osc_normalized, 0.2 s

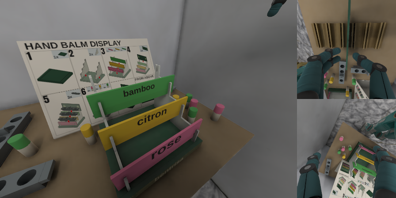R 268 -399 344, 1 1 -100, -54 84 0, 126, tips 0 -75 146, 12 74 147, -12 74 147. L 450 470 196, -7 -1 -100, 100 -6 -7, 29, tips 0 24 145, 12 -22 147, -12 -22 147. Base. Head -30 33. Camera 185 -44 293, 73 -42 -55, -50 -87 0

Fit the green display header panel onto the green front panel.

[0.000, 0.000, 0.000, 0.000, 0.000, 0.000, -1.00, 0.000, 0.000, 0.000, 0.000, 0.000, 0.000, 0.000, 0.000, 0.000, 0.009, 0.073, -0.123, -0.010, 0.003, 0.026, 0.54, 0.000, 0.000, 0.000, 0.000, 0.000, 0.000, 0.000, 0.000, 0.000, 0.000, 0.000, 0.000, 0.000, 0.000]
